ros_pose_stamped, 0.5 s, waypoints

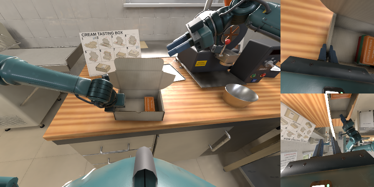R 516 -101 296, 12 80 -59, -97 -2 -23, 26. L 439 129 59, 49 2 -87, 2 -100 -1, 9. Base. Head 2 42. Camera 113 3 439, 74 2 -68, 3 -100 0
right_pose: {position: {x: 0.5164, y: -0.1014, z: 0.2961}, orientation: {x: -0.670, y: 0.587, z: 0.243, w: 0.383}}
right_gripper: {position: 0.0260}
left_pose: {position: {x: 0.4387, y: 0.1285, z: 0.0589}, orientation: {x: -0.967, y: -0.007, z: -0.256, w: 0.007}}
left_gripper: {position: 0.0088}
base: {forward: 0.0000, left: 0.0000, turn_left: 0.000}
head: {pan: 0.031, tilt: 0.742}

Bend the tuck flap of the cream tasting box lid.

right_pose: {position: {x: 0.5165, y: -0.1015, z: 0.2959}, orientation: {x: -0.670, y: 0.587, z: 0.243, w: 0.383}}
left_pose: {position: {x: 0.4687, y: 0.1300, z: 0.0589}, orientation: {x: -0.967, y: -0.007, z: -0.256, w: 0.010}}
left_gripper: {position: 0.0000}
base: {forward: 0.0000, left: -0.0002, turn_left: 0.000}
